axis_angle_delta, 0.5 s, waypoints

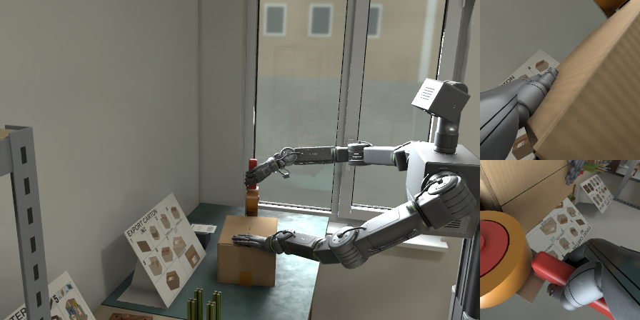R 722 -398 1107, 85 -29 -43, 22 95 -20, 0, tips 14 32 102, 18 47 104, 4 32 92, -8 25 87, -17 30 81. L 651 -110 915, 42 -22 -88, -79 39 -47, 24, tips 46 -87 63, 22 -120 82, 4 -128 87, -14 -122 82, -34 -103 72. Base. Camera 416 1455 1714, 17 -95 -26, -98 -18 2

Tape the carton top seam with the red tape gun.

right position: -0.2 1.2 0.1; rotation: 0.96 0.27 -0.03 1.3; gripper: 0.1; thumb: 0.1 2.3 -1.0; index: -0.1 -0.9 -0.3; middle: -0.1 -0.7 -0.7; ring: 0.0 -0.4 -0.4; little: 0.2 -0.3 -0.3
left position: -0.1 0.1 -0.6; rotation: 0.96 0.06 0.26 0.5; gripper: 2.5; thumb: 0.3 0.2 0.1; index: -0.1 0.1 0.1; middle: -0.1 0.1 -0.1; ring: -0.1 0.0 0.0; little: 0.0 0.0 0.0
base: 0.0 0.0 0.0
